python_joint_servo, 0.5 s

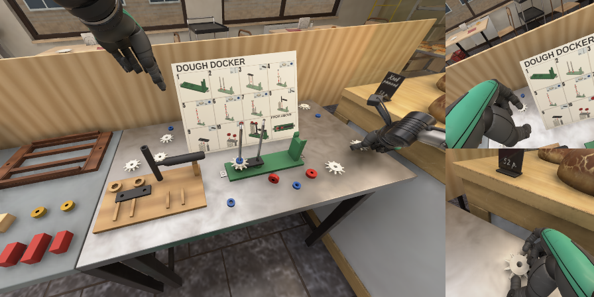R joints 98 61 -96 85 45 -56 111, 694 -398 6, 38 22 -90, 50 -87 -1, 30, tips 16 16 107, 16 78 108, 6 43 74, -10 40 66, -21 39 59. L joints 126 60 -79 115 75 -94 87, 548 203 282, 13 -23 -97, -87 -49 0, 17, tips 15 -25 124, 15 -70 126, 6 -43 74, -10 -40 66, -21 -39 59. Torso joints 133. Base. Head 8 28. Camera 212 13 411, 71 12 -69, 13 -99 -4
right.servo_j([1.712, 1.067, -1.670, 1.484, 0.779, -0.980, 1.943])
right.gripper.move(0.030)
right.move_thumb(0.016, 0.016, 0.107)
right.move_index(0.016, 0.078, 0.108)
right.move_middle(0.006, 0.043, 0.074)
right.move_ring(-0.010, 0.040, 0.066)
right.move_little(-0.021, 0.039, 0.059)
left.servo_j([2.200, 1.039, -1.382, 2.002, 1.307, -1.643, 1.511])
left.gripper.move(0.017)
left.move_thumb(0.015, -0.025, 0.124)
left.move_index(0.015, -0.070, 0.126)
left.move_middle(0.006, -0.043, 0.074)
left.move_ring(-0.010, -0.040, 0.066)
left.move_little(-0.021, -0.039, 0.059)
torso.move(0.133)
base.move(0.000, 0.000, 0.000)
head.move(0.140, 0.484)

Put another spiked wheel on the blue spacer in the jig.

right.servo_j([1.712, 1.067, -1.670, 1.485, 0.777, -0.981, 1.944])
right.gripper.move(0.016)
right.move_thumb(0.017, 0.024, 0.106)
right.move_index(0.017, 0.071, 0.107)
right.move_ring(-0.010, 0.040, 0.065)
left.move_thumb(0.015, -0.024, 0.124)
left.move_index(0.015, -0.069, 0.126)
left.move_ring(-0.010, -0.040, 0.065)
